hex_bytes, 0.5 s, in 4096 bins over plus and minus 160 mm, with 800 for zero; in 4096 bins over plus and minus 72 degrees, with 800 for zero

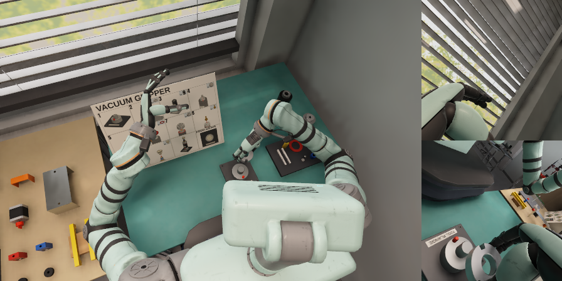R 163 845 367, -1 100 0, -83 -1 -55, 53, tips 13 9 105, 17 76 107, 3 73 106. L -67 515 393, 86 -12 50, 51 31 -80, 81, tips 13 10 103, 18 -89 104, 3 -89 105. Base. Camera 953, 4 90 44, 100 -4 0

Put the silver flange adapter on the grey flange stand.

9219A88A980880169C88B80080080080080080080A7F48018007FE7F7800800800000800800800800800800800800800800800800
